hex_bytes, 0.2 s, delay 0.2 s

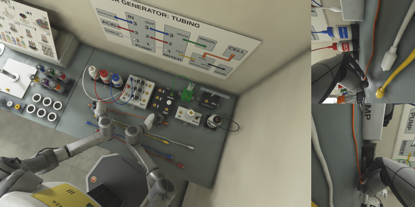R 47 1210 171, 81 57 -13, 15 0 99, 0, tips 17 39 135, 19 60 137, 7 47 75, -11 43 66. L -395 1210 277, -79 58 20, -24 0 -97, 0, tips 17 -39 134, 17 -61 136, 7 -47 74, -11 -44 66. Base. Camera 1231, 0 97 23, 100 0 0

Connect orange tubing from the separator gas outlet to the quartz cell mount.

7F37F87F8800800800FFF80C8018028008008008008017DC8008077E87F58087F3800800800FFF7F38108027F97F38078007FF7F48007F97EF800800800
